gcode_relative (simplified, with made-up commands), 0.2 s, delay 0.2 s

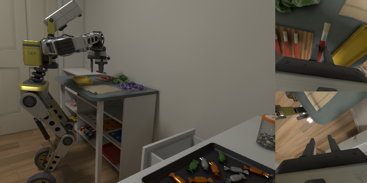R 326 -284 981, 0 0 -100, 100 -1 0, 44. L 432 282 897, 0 0 -100, -87 -49 0, 17. Base. Camera 191 -1490 1142, 32 92 -23, 95 -31 7

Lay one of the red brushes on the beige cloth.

T2 G91 G1 X1.9 Y-34.6 Z0.2 A0.1 B0.1 C-0.7 S10.0
